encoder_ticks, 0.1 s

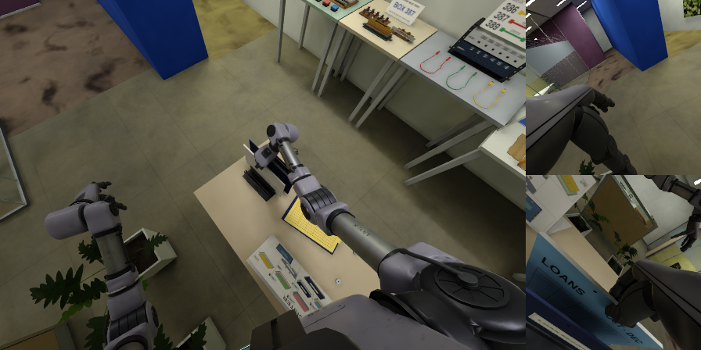R joints 32 -1 58 38 -93 -113, 548 -158 1019, 20 7 -98, -35 94 0, 1, tips 15 39 124, 21 54 125, 5 55 125, -11 40 61, -27 37 55. L joints 15 23 96 10 -68 27, 575 432 1166, 14 -6 -99, -92 -39 -11, 96, tips 15 12 123, 26 -105 124, 5 -106 125, -16 -106 122, -40 -102 103. Torso joints 732. Base. Camera 212 -21 1820, 34 -14 -93, -37 -93 0
2417,2040,2706,2481,993,760,1,15,39,124,21,54,125,5,55,125,-11,40,61,-27,37,55,2213,2306,3135,2164,1273,2359,96,15,12,123,26,-105,124,5,-106,125,-16,-106,122,-40,-102,103,732,0,0,2048

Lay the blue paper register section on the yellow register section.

2352,2051,2882,2499,902,827,0,20,73,105,20,36,116,5,37,115,-11,41,58,-27,38,53,2212,2306,3136,2163,1273,2359,96,15,12,123,26,-105,124,5,-106,125,-16,-106,122,-40,-102,103,733,0,0,2048
